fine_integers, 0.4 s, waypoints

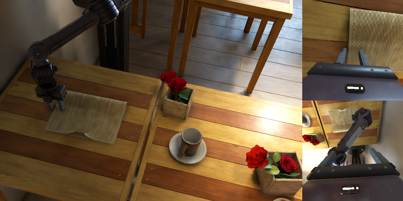R 441 22 1318, 0 0 -100, 0 -100 0, 110. L 576 -31 816, 0 7 -100, -3 100 7, 38. Camera 1345 498 1892, -65 -11 -76, -23 97 6
44114,2222,131772,31402,7,-31,11000,57566,-3135,81601,519,-31390,-1068,3804

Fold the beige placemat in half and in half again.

44118,2201,131773,31389,8,-38,11000,57579,-3077,80382,514,-31395,-1068,3804
